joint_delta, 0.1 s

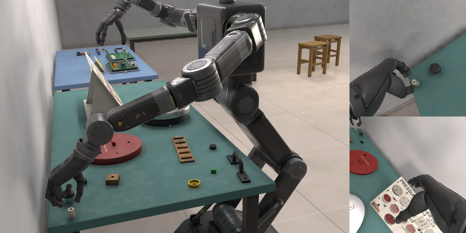R joints 72 83 -46 119 91 -78 16, 394 -346 358, 0 0 -100, 94 34 0, 96, tips 15 -12 123, 21 106 124, 4 106 125, -13 107 122, -28 104 102. L joints 71 42 -88 44 85 -35 4, 646 429 56, 0 1 -100, -100 -1 0, 29, tips 15 -25 124, 24 -69 125, 6 -69 125, -10 -40 66, -21 -39 60. Torso joints 350. Base. Camera 591 1388 609, -24 -91 -34, -96 27 -5

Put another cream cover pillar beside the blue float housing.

Rt500500500i500500500m500500500r500500500l500500500 L492494504488505506491499t500500500i500500500m500500500r500500500l500499500 B500500500
